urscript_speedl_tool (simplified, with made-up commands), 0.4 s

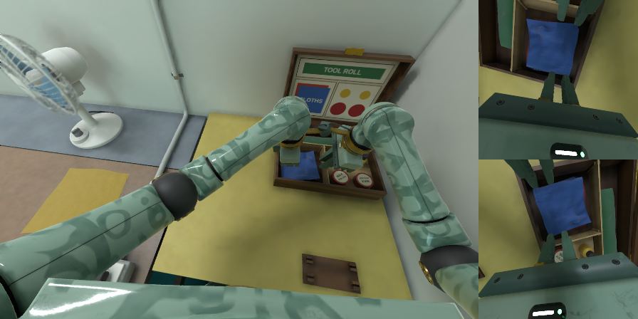R 259 472 327, -18 96 22, 15 -19 97, 15. L 157 477 339, 23 96 15, -15 18 -97, 15. Base. Head 3 54. Camera 1358, 0 81 58, 100 0 0

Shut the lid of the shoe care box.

right: speedl(in_tool([0.000, 0.000, 0.000, 0.00, 0.00, 0.00]), a=5)
right: rq_move(221)
left: speedl(in_tool([0.000, 0.000, 0.000, 0.00, 0.00, 0.00]), a=5)
left: rq_move(221)
set_base([0.000, 0.000, 0.000])
set_head([0.00, 0.00])
